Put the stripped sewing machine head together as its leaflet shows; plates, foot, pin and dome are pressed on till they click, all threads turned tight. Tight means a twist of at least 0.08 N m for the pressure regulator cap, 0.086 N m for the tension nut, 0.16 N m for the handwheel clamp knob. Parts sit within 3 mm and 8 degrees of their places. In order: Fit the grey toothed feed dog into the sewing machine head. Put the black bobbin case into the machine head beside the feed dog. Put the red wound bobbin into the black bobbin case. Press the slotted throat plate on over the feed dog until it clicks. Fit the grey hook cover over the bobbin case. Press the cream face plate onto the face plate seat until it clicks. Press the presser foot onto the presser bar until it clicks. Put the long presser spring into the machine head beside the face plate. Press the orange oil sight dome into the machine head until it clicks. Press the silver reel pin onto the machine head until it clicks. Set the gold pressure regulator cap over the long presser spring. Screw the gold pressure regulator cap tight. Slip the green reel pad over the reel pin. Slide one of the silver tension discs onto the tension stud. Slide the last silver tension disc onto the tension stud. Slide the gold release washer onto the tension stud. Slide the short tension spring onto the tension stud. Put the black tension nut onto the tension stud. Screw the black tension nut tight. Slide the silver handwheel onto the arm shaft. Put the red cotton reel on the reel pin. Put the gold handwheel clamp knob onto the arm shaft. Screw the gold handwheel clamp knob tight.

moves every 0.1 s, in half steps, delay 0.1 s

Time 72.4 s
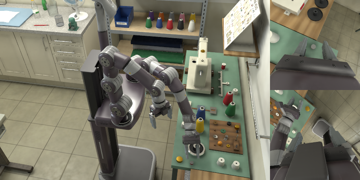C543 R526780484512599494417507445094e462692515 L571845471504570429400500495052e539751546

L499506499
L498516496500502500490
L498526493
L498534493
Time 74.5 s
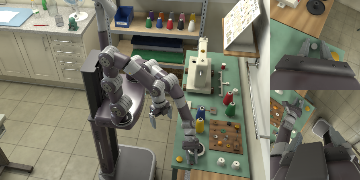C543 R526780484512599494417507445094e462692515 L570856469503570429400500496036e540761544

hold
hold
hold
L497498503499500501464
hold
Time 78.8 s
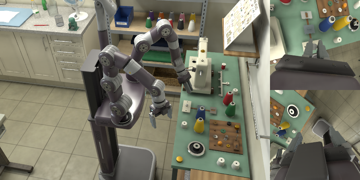C543 R526779484512599494417507445094e463692515 L584824595541582461448486416019e536711615

L510504616505472497500e492508554
L510506616505472497500e493510553
L511508617505472497500e495514554
L513510615505472497500e495518551
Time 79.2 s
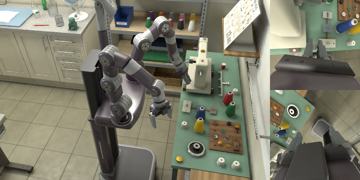C543 R526779484513599494417507445094e463692515 L586825620550582472465490407019e534713627

L515510615505472494500e496522550
L518512615507472493500e497526551
L518512615507472493500e499528550
L521512615504472493500e502530549
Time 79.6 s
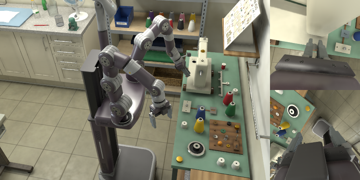C543 R526779484513599494417507445094e462692515 L589828642557581484482493402019e534716635

L522514613505474491500
L523516616505472491500
L523516616505472491500
L524514612506472490500
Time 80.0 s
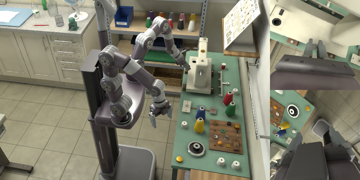C543 R526779484513599494417507445094e462692515 L594832669564577499503496400019e534726649

L521514609506472490500
L517514595506476490500
L515512583507480493500
L512508564505484494500
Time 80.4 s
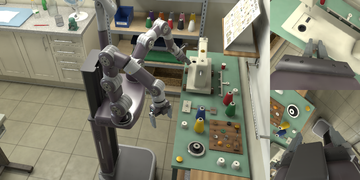C543 R526779484513599494417507445094e462692515 L598836691568572514521499402019e535736656

L509504548504486496500
L506502532503490497500
L503500518
L501498508501498499500
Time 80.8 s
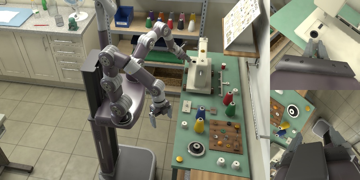C543 R526779484513599494417507445094e462692515 L600838700568571520529500404019e535739658

hold
hold
hold
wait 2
L500498494
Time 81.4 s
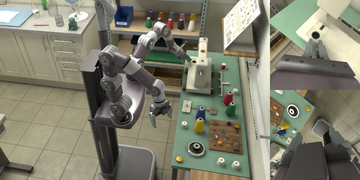C543 R526779484512599494417507445094e462692515 L600838702568570521530500405019e535740658

hold
hold
hold
L509500502
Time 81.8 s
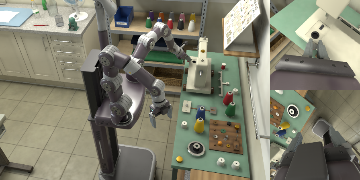C543 R526779484512599494417507445094e462692515 L601838701568570521530500404019e535739658

L522502506
L539506510
L551508515
L546506514
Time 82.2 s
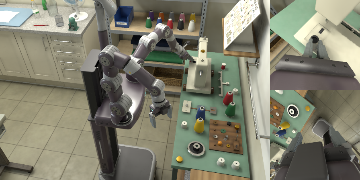C543 R526779484513599494417507445094e462692515 L609840704568570521530500404019e539745659

L533504511
L519502506
L504504501
L500502500
